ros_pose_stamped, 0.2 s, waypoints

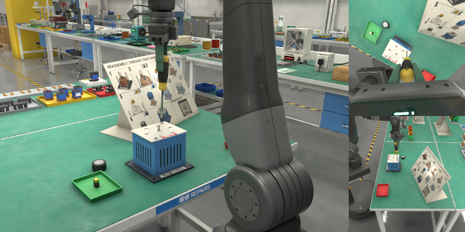R 373 -366 294, 0 0 -100, 4 -100 0, 31. Base. Camera 86 553 469, 25 -91 -32, -96 -26 1
pose: {position: {x: 0.3727, y: -0.3665, z: 0.2937}, orientation: {x: -1.000, y: -0.021, z: -0.002, w: 0.001}}
gripper: {position: 0.0309}
base: {forward: 0.0000, left: 0.0000, turn_left: 0.000}

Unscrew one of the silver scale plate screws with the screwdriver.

pose: {position: {x: 0.3726, y: -0.3671, z: 0.2883}, orientation: {x: -0.959, y: -0.284, z: -0.004, w: -0.002}}
gripper: {position: 0.0214}
base: {forward: -0.0002, left: 0.0001, turn_left: 0.000}
